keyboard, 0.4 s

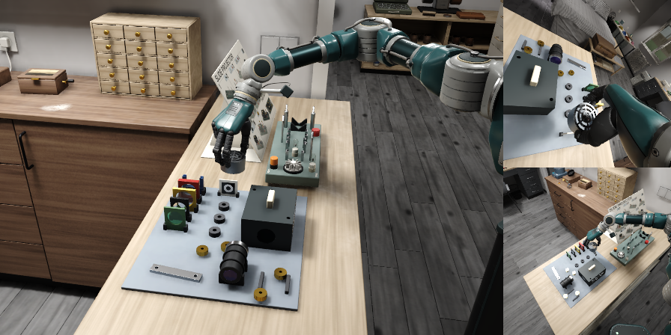R -32 552 1040, -2 100 -1, -60 -2 -80, 55, tips 15 12 125, 24 81 126, 7 83 125, -10 43 56, -22 42 51. Base. Camera 695, 1 49 87, 100 -2 0

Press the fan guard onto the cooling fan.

> d73 f1 w57 q13 x15
